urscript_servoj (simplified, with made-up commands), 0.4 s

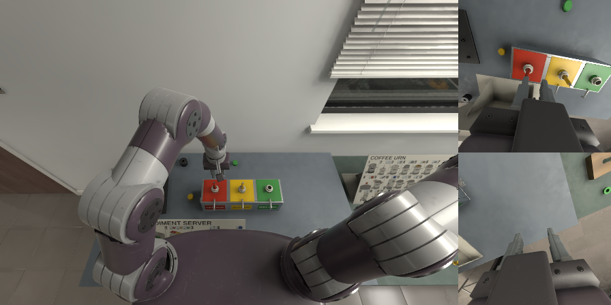R joints 65 19 47 108 3 5 -51, 178 -439 984, 1 -1 -100, -28 -96 0, 52. L joints -22 26 36 93 1 25 22, 404 44 1024, 0 -1 -100, 0 -100 1, 25. Torso joints 868. Base. Head 0 55. Camera 14 -2 1734, 57 0 -82, 0 -100 0
right: servoj([1.1330, 0.3370, 0.8197, 1.8859, 0.0441, 0.0904, -0.8963])
right: rq_move(114)
left: servoj([-0.3910, 0.4551, 0.6253, 1.6256, 0.0170, 0.4352, 0.3802])
left: rq_move(187)
set_torso([0.868])
set_base([0.000, 0.000, 0.0000])
set_head([0.0014, 0.9590])

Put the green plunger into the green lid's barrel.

right: servoj([1.1334, 0.3390, 0.8190, 1.8844, 0.0417, 0.0906, -0.8946])
left: servoj([-0.1197, 0.4815, 0.6646, 1.6371, -0.0050, 0.3607, 0.1282])
set_head([0.0042, 0.9605])
